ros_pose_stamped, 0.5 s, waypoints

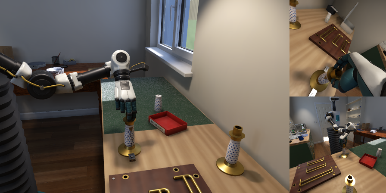R 547 -365 163, 1 0 -100, -25 -97 0, 32, tips 15 24 124, 24 71 125, 7 71 125, -10 40 65, -22 40 58. Base. Camera 243 -1007 526, 47 80 -37, 87 -49 2
pose: {position: {x: 0.5466, y: -0.3645, z: 0.1634}, orientation: {x: -0.992, y: 0.124, z: -0.002, w: 0.001}}
gripper: {position: 0.0317}
thumb: {thumb_x: 0.0151, thumb_y: 0.0239, thumb_z: 0.1238}
index: {index_x: 0.0241, index_y: 0.0705, index_z: 0.1251}
middle: {middle_x: 0.0065, middle_y: 0.0707, middle_z: 0.1252}
ring: {ring_x: -0.0100, ring_y: 0.0405, ring_z: 0.0655}
little: {little_x: -0.0216, little_y: 0.0397, little_z: 0.0582}
base: {forward: 0.0000, left: 0.0000, turn_left: 0.000}

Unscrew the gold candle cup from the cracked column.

pose: {position: {x: 0.5456, y: -0.3643, z: 0.1641}, orientation: {x: -0.989, y: 0.145, z: -0.001, w: -0.001}}
gripper: {position: 0.0266}
thumb: {thumb_x: 0.0151, thumb_y: 0.0264, thumb_z: 0.1238}
index: {index_x: 0.0241, index_y: 0.0670, index_z: 0.1250}
middle: {middle_x: 0.0065, middle_y: 0.0667, middle_z: 0.1252}
ring: {ring_x: -0.0101, ring_y: 0.0402, ring_z: 0.0651}
little: {little_x: -0.0212, little_y: 0.0392, little_z: 0.0591}
base: {forward: -0.0001, left: 0.0000, turn_left: 0.000}
